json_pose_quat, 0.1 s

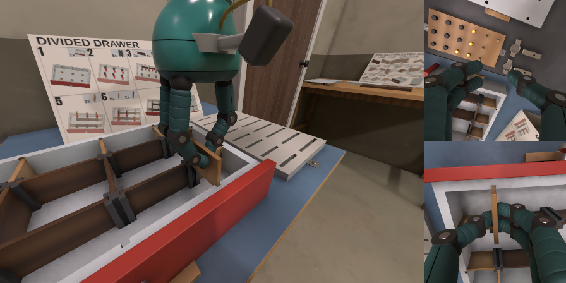R 329 -115 83, -1 3 -100, -15 99 3, 0, tips 0 -9 145, 12 8 147, -12 8 146. L 393 366 234, 0 -1 -100, 91 41 0, 31, tips 0 25 145, 12 -23 147, -12 -23 147. Base. Head -30 30. Camera 186 -46 189, 75 -44 -50, -50 -86 0
{"right": {"position": [0.329, -0.115, 0.083], "rotation": [0.006, 0.073, -0.997, -0.014], "gripper": 0.000, "thumb": [0.000, -0.009, 0.145], "index": [0.012, 0.008, 0.147], "middle": [-0.012, 0.008, 0.146]}, "left": {"position": [0.393, 0.366, 0.234], "rotation": [0.002, 0.545, 0.839, -0.003], "gripper": 0.031, "thumb": [0.000, 0.025, 0.145], "index": [0.012, -0.023, 0.147], "middle": [-0.012, -0.023, 0.147]}, "base": [0.000, 0.000, 0.000], "head": [-0.528, 0.524]}

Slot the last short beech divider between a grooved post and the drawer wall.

{"right": {"position": [0.329, -0.115, 0.068], "thumb": [0.000, 0.013, 0.133], "index": [0.012, -0.011, 0.138], "middle": [-0.012, -0.009, 0.138]}, "left": {"index": [0.012, -0.024, 0.147], "middle": [-0.012, -0.024, 0.147]}, "head": [-0.526, 0.524]}
